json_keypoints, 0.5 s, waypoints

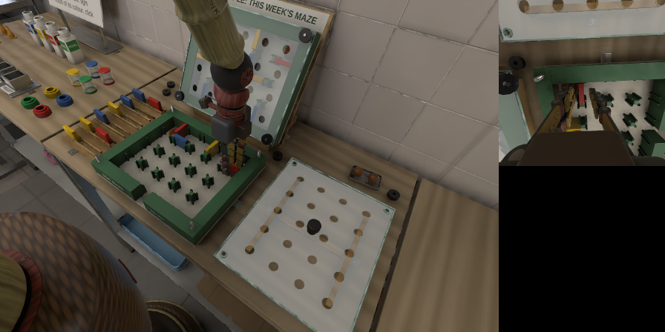R 546 35 921, -1 0 -100, -99 -13 1, 32. Base. Camera 220 -294 1453, 51 41 -76, 67 -74 5
{"arm": {"points": [547.4, 34.5, 1041.2, 571.9, 38.4, 920.9, 520.7, 31.6, 921.4]}, "base": [0.0, 0.0, 0.000]}

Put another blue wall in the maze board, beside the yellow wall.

{"arm": {"points": [543.3, 49.5, 1072.1, 567.9, 53.5, 951.9, 516.7, 46.7, 952.3]}}
